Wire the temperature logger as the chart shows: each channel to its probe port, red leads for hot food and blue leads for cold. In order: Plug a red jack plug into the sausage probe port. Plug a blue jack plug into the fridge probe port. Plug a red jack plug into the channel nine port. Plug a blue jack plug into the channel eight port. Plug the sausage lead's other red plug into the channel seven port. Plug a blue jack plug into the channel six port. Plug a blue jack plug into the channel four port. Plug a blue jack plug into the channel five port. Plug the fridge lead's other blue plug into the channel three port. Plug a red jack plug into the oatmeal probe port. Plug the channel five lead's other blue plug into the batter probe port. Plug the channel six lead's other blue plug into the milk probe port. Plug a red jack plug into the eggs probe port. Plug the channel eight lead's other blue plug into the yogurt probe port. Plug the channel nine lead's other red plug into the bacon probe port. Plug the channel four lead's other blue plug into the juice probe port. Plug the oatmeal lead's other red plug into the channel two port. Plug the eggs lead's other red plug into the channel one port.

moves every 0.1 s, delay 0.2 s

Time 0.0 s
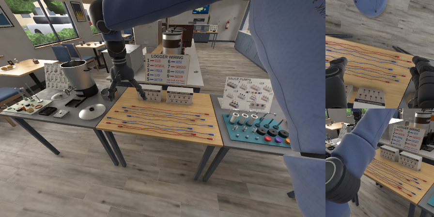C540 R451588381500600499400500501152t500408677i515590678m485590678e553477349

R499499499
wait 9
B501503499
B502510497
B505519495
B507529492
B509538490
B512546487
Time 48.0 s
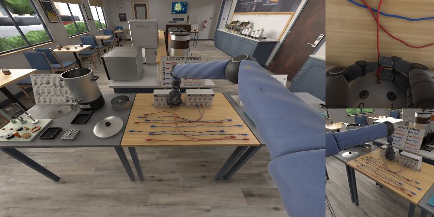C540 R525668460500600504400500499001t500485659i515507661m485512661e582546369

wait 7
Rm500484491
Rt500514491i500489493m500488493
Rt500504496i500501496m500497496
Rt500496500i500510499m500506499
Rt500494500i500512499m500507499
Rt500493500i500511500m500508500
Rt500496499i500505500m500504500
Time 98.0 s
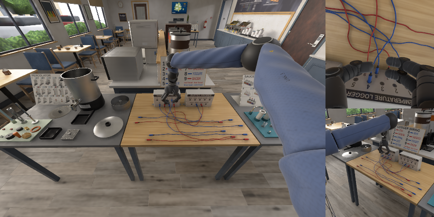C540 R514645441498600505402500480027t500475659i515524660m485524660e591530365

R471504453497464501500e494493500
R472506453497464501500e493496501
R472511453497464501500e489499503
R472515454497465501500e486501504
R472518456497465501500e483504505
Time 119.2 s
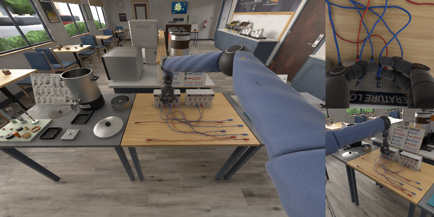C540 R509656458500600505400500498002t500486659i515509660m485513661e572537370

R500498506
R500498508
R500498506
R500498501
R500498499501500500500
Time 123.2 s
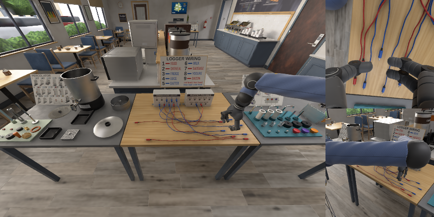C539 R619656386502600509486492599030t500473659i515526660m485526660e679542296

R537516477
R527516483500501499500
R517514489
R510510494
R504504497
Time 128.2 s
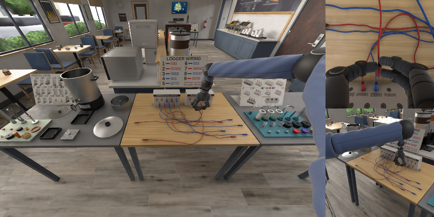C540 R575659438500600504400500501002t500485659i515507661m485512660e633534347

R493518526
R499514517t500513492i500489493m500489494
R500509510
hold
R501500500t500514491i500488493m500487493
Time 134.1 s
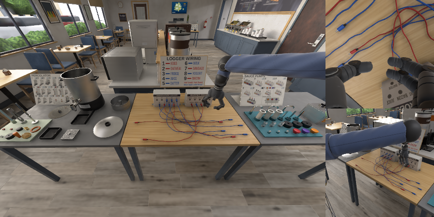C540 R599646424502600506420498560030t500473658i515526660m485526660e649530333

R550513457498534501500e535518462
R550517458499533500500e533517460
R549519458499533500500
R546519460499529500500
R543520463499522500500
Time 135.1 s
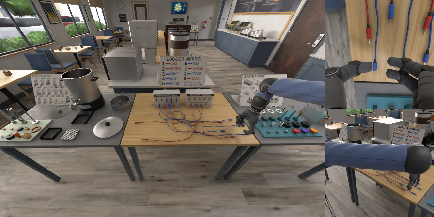C539 R646666385503600500500500600030t500473658i515526660m485526660e681544291

hold
hold
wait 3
R498498499
hold
hold
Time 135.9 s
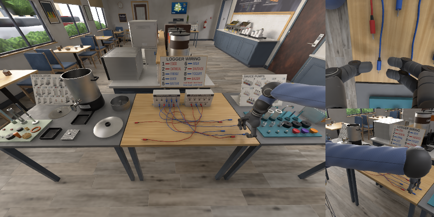C539 R649669383503600500500500600030t500473658i515526660m485526660e683545288

R499499500
R500503500
R501508500t500504500i500496500m500496500
R501511500t500504499i500499499m500499499
R500510500t500507498i500496499m500496499
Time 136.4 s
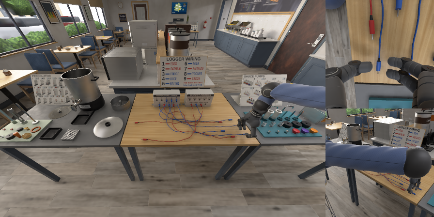C539 R649670383503600500500500600030t500473659i515526660m485526660e683546289

R499508499t500500499i500499500m500499500
R499506499t500502499i500496499m500496499
R499503499t500499502i500499501m500499501
R499501499t500501500i500498500m500498500
Rt500501501i500498501m500498501
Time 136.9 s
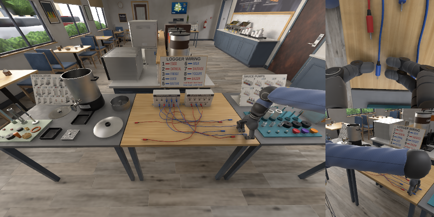C539 R649676383503600500500500600021t500478657i515522659m485521659e682548290

Rt500504500i500496500m500496500
Rt500504501i500496501m500496501
Rt500504500i500495500m500495500
Rt500503500i500495500m500495500
Rt500503500i500495500m500495500
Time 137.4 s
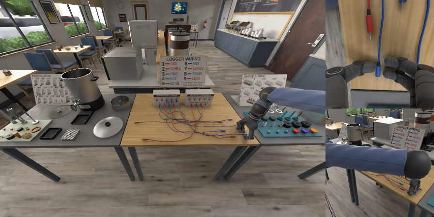C539 R649676383503600500500500600013t500481658i515518660m485517660e682548290

Rt500503500i500495500m500495500
Rt500504500i500495500m500495500
Rt500498500i500495500m500500499
Ri500495500m500501500
Ri500494500
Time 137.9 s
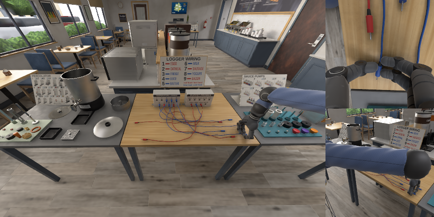C539 R649676383503600500500500600004t500485659i515511660m485511661e682548290

Ri500494500
Rt500505498i500498498m500497499
Ri500499498
Ri500499498
hold
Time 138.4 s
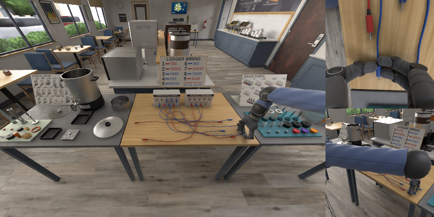C539 R649676383503600500500500600003t500483658i515506660m485512660e682548290

Rt500504498i500497498m500496498
Rt500505498
R499497499i500496498
R498488500
R496478503t500506497i500495497m500495497e498492503
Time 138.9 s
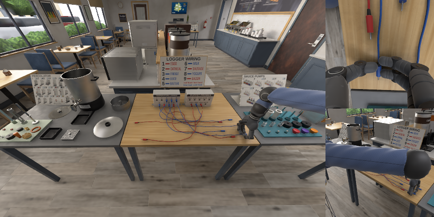C539 R649676383503600500500500600002t500484658i515507660m485512660e682548290

R487472517500494499500e491487517
R477473531500485499500t500507496i500494496m500494497e483486532
R471477540500475499500t500508496m500493497e477487541
R470482542500467499500i500493496e476488540
R470485541500464500500e474490540
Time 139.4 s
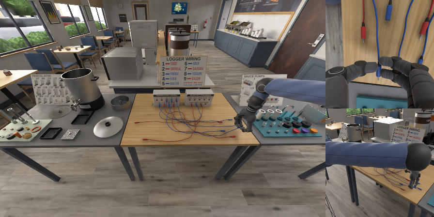C539 R643665393503600501485500599002t500484658i515507660m485512660e679543296

R470486540500463500500t500509495i500492496m500492496e473489538
R469488540501463499500t500510495e471490538
R467491540501463499500i500491495e469492538
R466494539501463499500t500511494m500491495e467492537
R465496538501463499500m500490495e465495537
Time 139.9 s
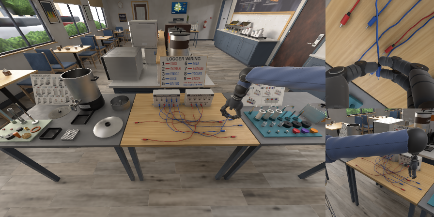C540 R627659415503600503426500567002t500485659i515507661m485512660e665535317

R464498538501464500500e463498537
R463501538501466500500t500512493i500490494
R466506540501475500500e462516536
R471511541501486499500t500513492i500489493m500489494e461524535
R482518534e464522530
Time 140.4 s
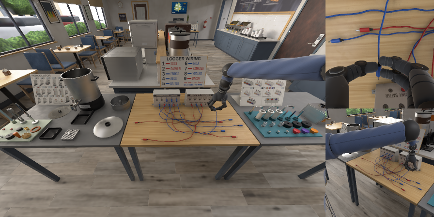C540 R608659437500600504400500507002t500485659i515507661m485512661e646531336

R492518527501499500500t500514491i500488493m500488493e472520522
R499513518
R500509511
Rt500515491i500487492m500487493
R499500500t500513492i500489493m500489494
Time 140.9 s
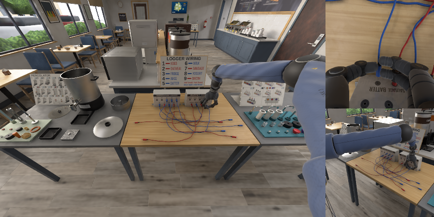C540 R602668452500600503400500499001t500485659i515507661m485512661e629541350

hold
R499498499
hold
hold
R500498499
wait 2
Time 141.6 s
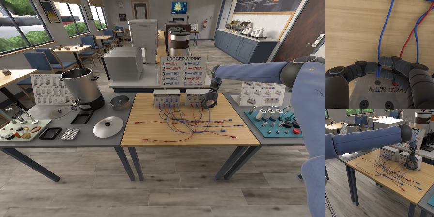C540 R602669454500600504400500499001t500485659i515507661m485511661e628542351

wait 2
R499498500
R499498502500501500500
R499498503
R499498504
R499498504
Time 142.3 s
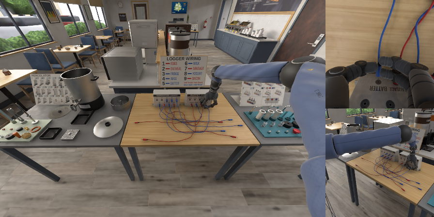C540 R602669454500600504400500500001t500485659i515507661m485511661e628542351

R499498504
R499498503
R499498503
R500498503t500514492m500488494
Rt500515490i500487492m500487492
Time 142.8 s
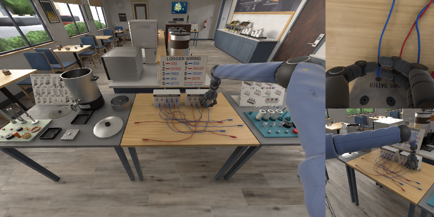C540 R602669457500600504400500500001t500485659i515507661m485512661e625543353

Rt500517489i500486491m500485491
R499498500t500518489i500485491m500484491
hold
R499498501
R499498504
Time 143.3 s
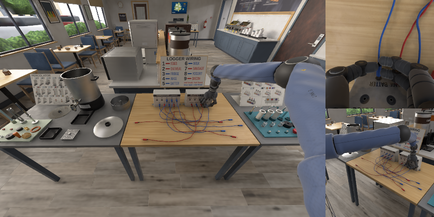C540 R602669458500600504400500500001t500485659i515507661m485512661e625543353

R499498506
R499498505
R499498506
R499498507
hold
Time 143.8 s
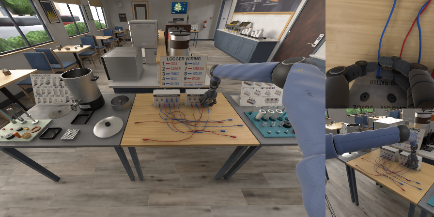C540 R602669459500600504400500500001t500486660i515507661m485512661e623544354

R499498501
R500498499
R500498497
hold
R499498500
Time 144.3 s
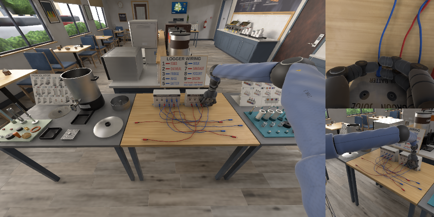C540 R602669460500600504400500500001t500486660i515507661m485512661e622544355

R499498502
R499498501t500512492i500492493m500490493
R499498500t500501496i500504497m500500497
Rt500495499i500511499m500507499
Rt500493499i500512499m500507499
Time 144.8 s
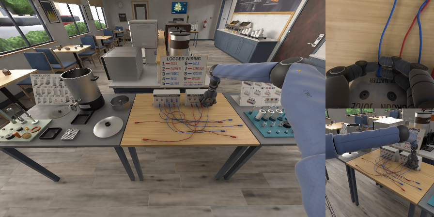C540 R602669460500600504400500500001t500486660i515507661m485512661e622544355

R499498499t500493501i500510501m500508500
Rt500497500i500504500m500505500
hold
hold
R499492496t500498500i500502500m500502500
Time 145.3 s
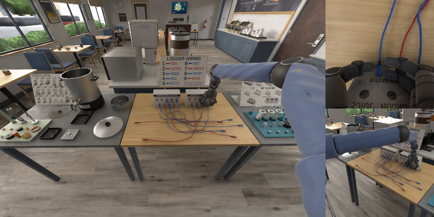C540 R602668460500600504400500500018t500479658i515519660m485520660e622544354

R499482493
R500469488500502500500m500501500
R499458482500505500500e513478490
R504456475500514500500t500496500i500505500m500504500e519476485
R512461470499525500500
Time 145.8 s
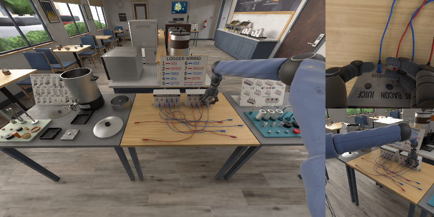C540 R602660456500600505400500502022t500477658i515521660m485522660e626540352

R523473467499532501500m500503500
R532486467499534501500t500498501
R536498467499534501500
R537505467499534501500e528507477
R537511469499534501500e522501480
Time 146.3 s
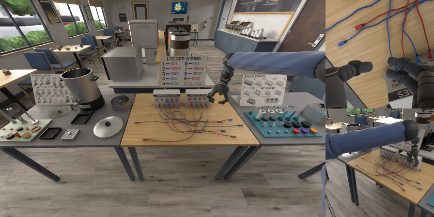C540 R613645441502600505414499551030t500473658i515526660m485526660e643532338

R535516471499534500500e520508482
R532523474499532500500e519518484
R529529477499529501500e516522487
R524530481500521500500e513521489
R517527486500511500500e508519494
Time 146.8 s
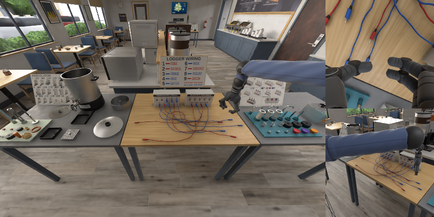C540 R632655426503600502460500592031t500472659i515526660m485526660e658536326

R509522490500504500500e503514499
R506516493
R503509495
hold
R499498499
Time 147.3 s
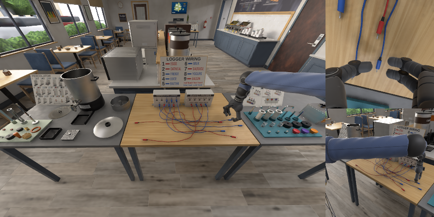C540 R640669420503600500475500597031t500472659i515526660m485526660e662543321

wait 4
R498498499
hold
hold
R499499500500501500500
R499503501500505500500
